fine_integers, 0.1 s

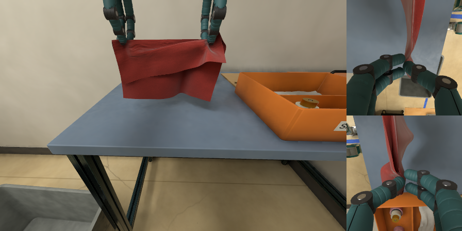R 537 -86 196, 0 0 -100, 100 -3 0, 0, tips 0 -7 144, 12 8 145, -12 9 145. L 542 114 196, 0 0 -100, -100 3 0, 0, tips 0 7 144, 12 -7 146, -12 -6 145. Base. Head 0 32. Camera 197 0 200, 85 0 -53, 0 -100 0
53706,-8589,19634,-22540,-21842,-43,0,0,-712,14376,1151,793,14546,-1151,854,14526,54153,11393,19616,-21843,22579,31,0,0,664,14367,1151,-669,14591,-1152,-607,14521,0,0,0,-12,5598

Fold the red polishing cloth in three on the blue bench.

53797,-8592,19566,-22540,-21843,-30,52,0,177,13968,1152,177,14321,-1152,163,14228,54251,11427,19551,-21844,22578,32,0,0,-163,13984,1151,131,14268,-1151,7,14271,-4174,68,-245,13,5596
